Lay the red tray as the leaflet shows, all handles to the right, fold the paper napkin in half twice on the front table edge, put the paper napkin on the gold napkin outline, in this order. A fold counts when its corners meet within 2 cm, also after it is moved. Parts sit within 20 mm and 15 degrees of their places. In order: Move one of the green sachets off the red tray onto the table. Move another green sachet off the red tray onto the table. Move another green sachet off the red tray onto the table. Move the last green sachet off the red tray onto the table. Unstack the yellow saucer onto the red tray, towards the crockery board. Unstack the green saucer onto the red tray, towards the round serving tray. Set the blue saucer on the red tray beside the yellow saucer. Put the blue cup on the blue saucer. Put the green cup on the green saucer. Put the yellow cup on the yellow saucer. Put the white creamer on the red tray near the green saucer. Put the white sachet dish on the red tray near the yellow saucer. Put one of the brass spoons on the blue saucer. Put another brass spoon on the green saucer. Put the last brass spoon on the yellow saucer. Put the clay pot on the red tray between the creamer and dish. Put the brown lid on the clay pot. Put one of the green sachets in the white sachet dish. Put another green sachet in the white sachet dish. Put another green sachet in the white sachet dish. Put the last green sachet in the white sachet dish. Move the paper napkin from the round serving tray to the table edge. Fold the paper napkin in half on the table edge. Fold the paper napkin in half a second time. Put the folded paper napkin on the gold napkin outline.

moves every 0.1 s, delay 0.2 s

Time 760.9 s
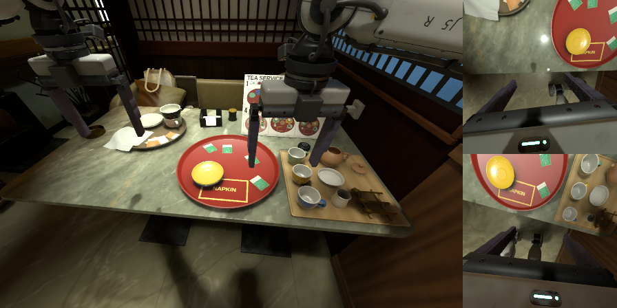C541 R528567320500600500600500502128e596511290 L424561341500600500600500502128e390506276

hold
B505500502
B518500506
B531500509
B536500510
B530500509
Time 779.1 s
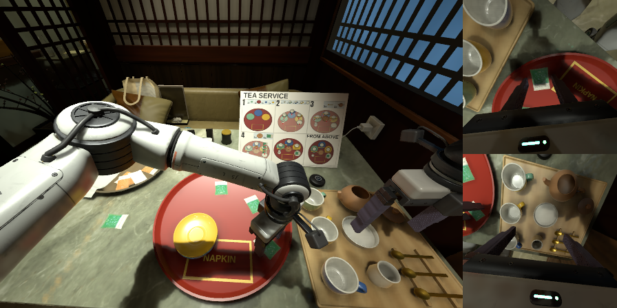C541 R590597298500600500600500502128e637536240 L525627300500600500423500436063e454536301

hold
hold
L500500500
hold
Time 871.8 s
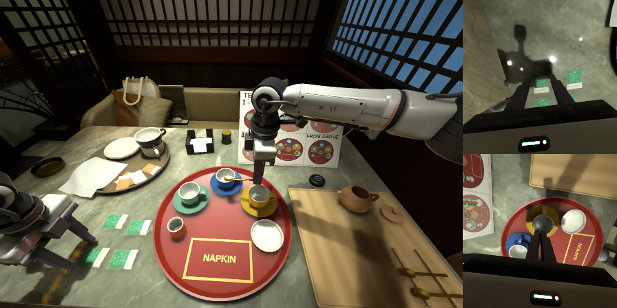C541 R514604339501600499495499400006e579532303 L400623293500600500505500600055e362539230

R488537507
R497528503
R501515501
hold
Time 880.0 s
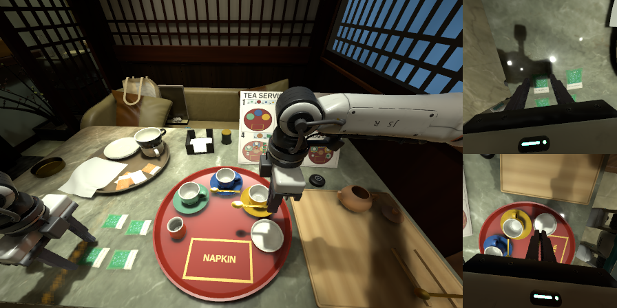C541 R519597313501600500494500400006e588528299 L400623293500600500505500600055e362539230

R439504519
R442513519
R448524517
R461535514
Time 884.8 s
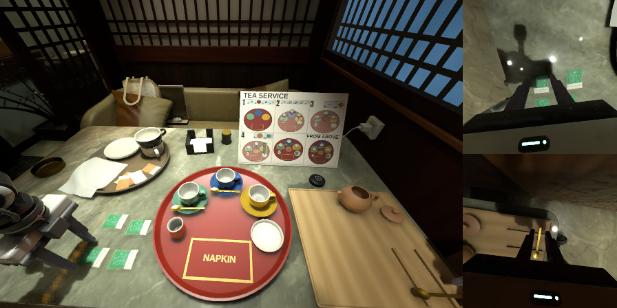C541 R630619271500600500495500400028e631544196 L400623293500600500505500600055e362539230

hold
hold
R500507500500501500500
R500513500
R501513500
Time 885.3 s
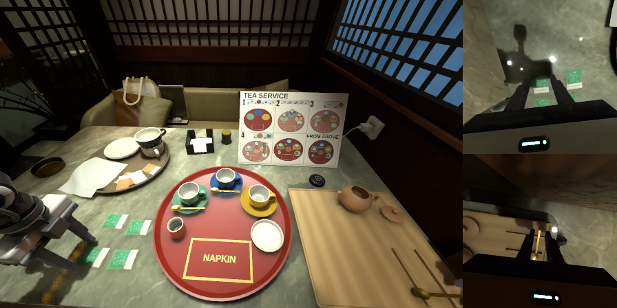C541 R631620271500600500495500400028e631544196 L400623293500600500505500600055e362539230

R501510500
R500506500
R500502500501500500472
hold
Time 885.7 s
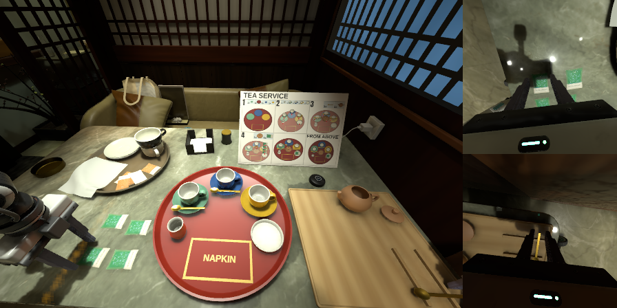C541 R631625270500600499494499400028e631543197 L400623293500600500505500600055e362539230

R500500500
hold
hold
hold
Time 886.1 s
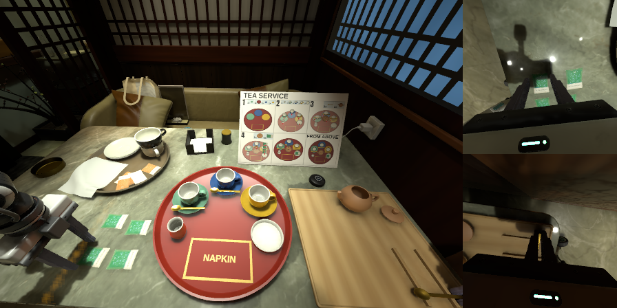C541 R631625270500600500494500400006e631543196 L400623293500600500505500600055e362539230

R500498500
R499485500
R497471501e498503497
R491459505e501502504
R483453510e505499512
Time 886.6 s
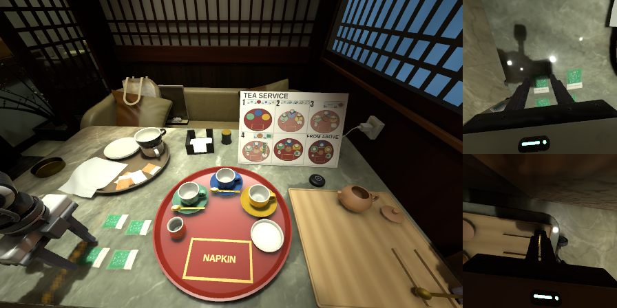C541 R631621270500600501494501400006e631544195 L400623293500600500505500600055e362539230

R470459515e509499523
R459469522499500500500e512497534 Le500498501
R452482526e513495544
R450493527
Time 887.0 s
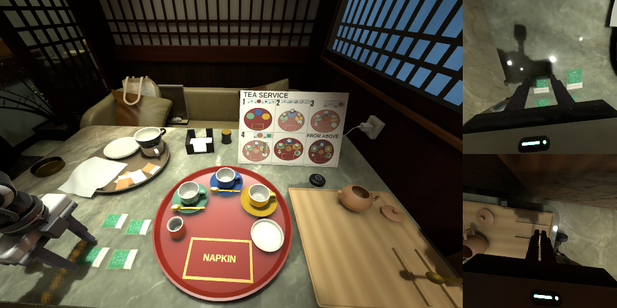C541 R621602276501600501494501400006e634542205 L400622293500600500505500600055e362539230

R449499527
R448500528
R448500528
R448500528
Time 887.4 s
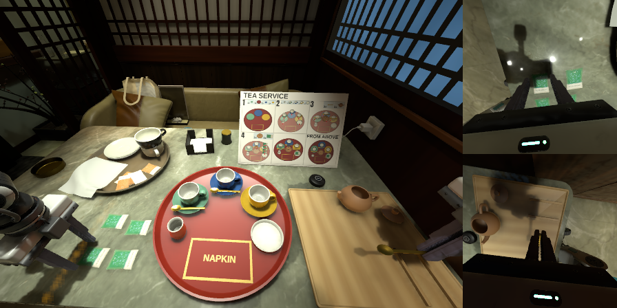C541 R599599288501600499494500400006e638539228 L400623293500600500505500600055e362539230

R448500528
R449500528
R449500528e476488557
R448500528501499501500e470489555
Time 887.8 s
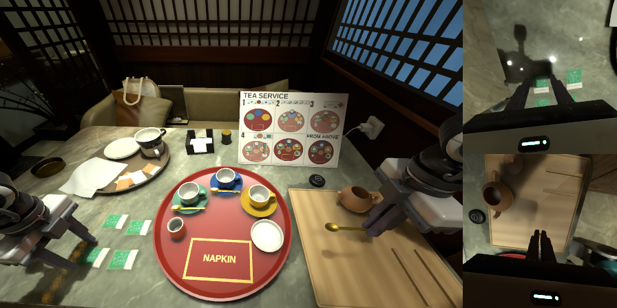C541 R576600300501600499494499400006e632535257 L400623293500600500505500600055e362539230

R449501528e466493551
R449505527
R452514526
R456522524
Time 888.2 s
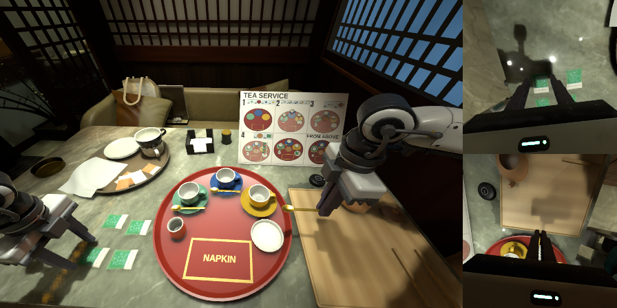C541 R553600312501600500495500400006e617531280 L400623293500600501505499600055e362539230

R469531518
R481536511
R491533506
R498525502
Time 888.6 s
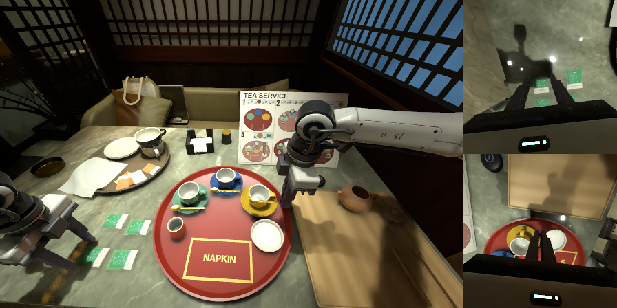C541 R536611321501600499495499400006e603536292 L400623293500600500505500600055e362539230

R500513500
hold
R501500500
hold
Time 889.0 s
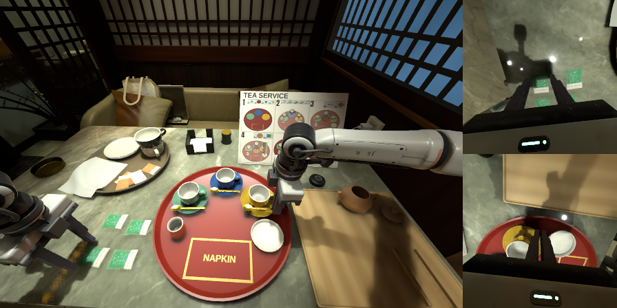C541 R534620322500600500495500400006e602540292 L400623293500600500505500600055e362539230

hold
R500500500
R500503500
R500509500
R500510500500500500511
hold
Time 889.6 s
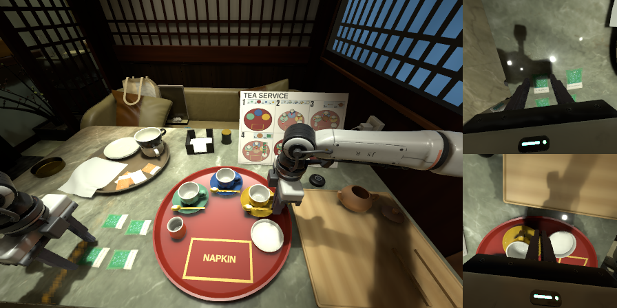C541 R535621322500600500495500400006e602541293 L400623293500600500505500600055e362539230

hold
hold
hold
hold
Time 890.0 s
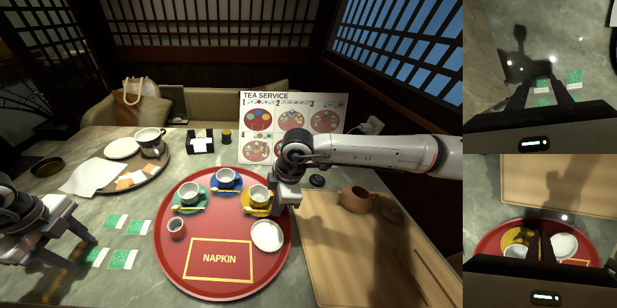C541 R535623322500600500495500400015e602541293 L400623293500600500505500600055e362539230

R500492500
R501476500
R507460501e507478495
R517450503
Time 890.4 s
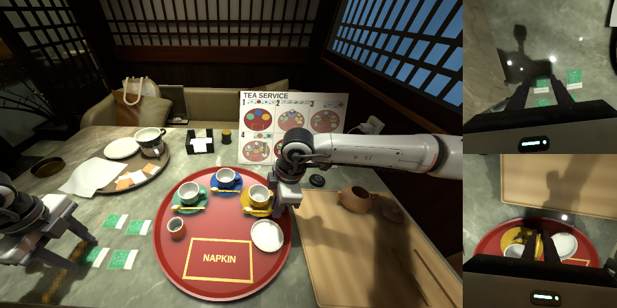C541 R535620322500600500495500400017e603539292 L400623293500600500505500600055e362539230

R530452505499500500540
R544463507499500500540
R555476509500500500540
R560489509500500500540
